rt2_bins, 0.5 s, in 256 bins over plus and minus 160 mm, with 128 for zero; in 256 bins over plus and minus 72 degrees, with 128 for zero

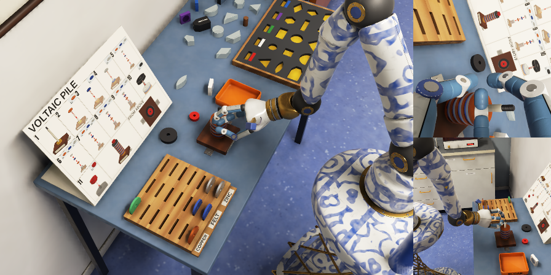R 514 156 115, 65 62 -44, 76 -51 41, 12, tips 0 -14 146, 13 8 146, -12 5 145. Base. Camera -32 725 1171, 42 -40 -82, -69 -72 0

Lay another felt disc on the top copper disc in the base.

0 111 198 122 97 169 106 231 128 128 128 128 128 128 128 128 128 128 128 128
